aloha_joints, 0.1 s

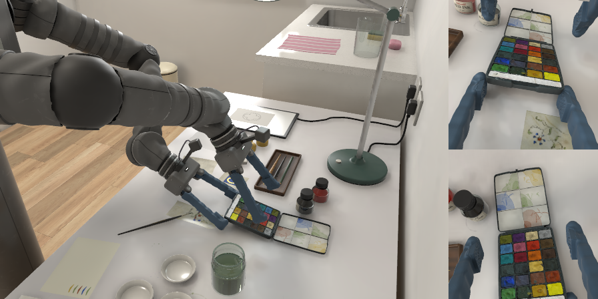R joints 88 -1 -119 71 -142 77 82, 672 20 76, 55 -16 -82, -28 -96 0, 109. L joints 55 32 -100 104 7 -70 -66, 585 47 20, 83 -24 -50, -28 -96 0, 92. Camera 618 -645 622, -5 85 -53, 100 7 1
[0.966, 0.561, -1.749, 1.822, 0.118, -1.223, -1.156, 0.75, 1.540, -0.011, -2.068, 1.237, -2.482, 1.351, 1.428, 0.88]

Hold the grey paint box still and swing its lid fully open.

[0.966, 0.562, -1.748, 1.821, 0.117, -1.222, -1.154, 0.66, 1.496, -0.008, -2.038, 1.233, -2.404, 1.352, 1.377, 0.88]
